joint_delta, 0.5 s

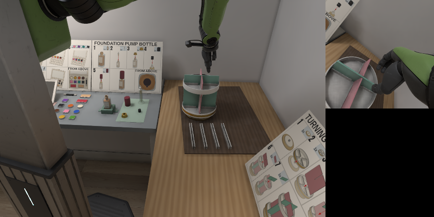R joints -48 114 99 -10 101, 502 -466 259, 11 -16 -98, 98 17 8, 40, tips 15 19 125, 24 74 125, 7 75 125, -10 41 66. Torso joints 845. Base. Camera -473 -568 670, 79 26 -55, 31 -95 0

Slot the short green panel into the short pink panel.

R490508499496508501t500499500i500500500m500500500r500500500 T552
